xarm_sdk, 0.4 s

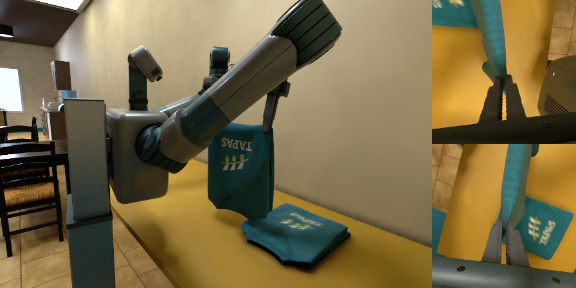R 417 -267 1205, -16 2 -99, 93 35 -14, 8. L 339 -59 1207, -11 -11 -99, -93 -34 14, 7. Base. Camera -142 -851 1293, 52 84 -18, 85 -52 3
right.set_servo_cartesian([416.7, -266.6, 1205.1, -171.8, -4.4, 110.1])
right.set_gripper_position(50)
left.set_servo_cartesian([339.3, -58.7, 1206.6, 172.0, -3.7, -69.5])
left.set_gripper_position(46)
base.move(0.0, 0.0, 0.0)

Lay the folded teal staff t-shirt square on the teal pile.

right.set_servo_cartesian([416.3, -265.6, 1206.1, -172.0, -4.0, 110.1])
right.set_gripper_position(46)
left.set_servo_cartesian([338.1, -57.9, 1207.0, 172.0, -3.9, -69.5])
left.set_gripper_position(42)
base.move(6.3, -87.6, -8.7)
